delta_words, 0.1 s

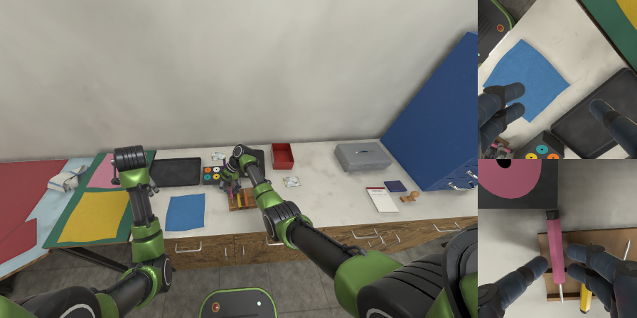R -40 810 480, 4 98 -21, 99 0 17, 18, tips 0 -18 145, 12 17 146, -12 17 147. L -365 621 392, 0 100 -1, -71 0 71, 66, tips 0 42 145, 12 -41 146, -12 -41 146. Base. Camera 1690, 0 76 65, 100 0 0

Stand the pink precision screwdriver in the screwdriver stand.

R down 8 near 2 tipaway 0 open 1t500500500i500499500m500500500 L right 0 open 1t500500500i500500500m500500500 B500500500
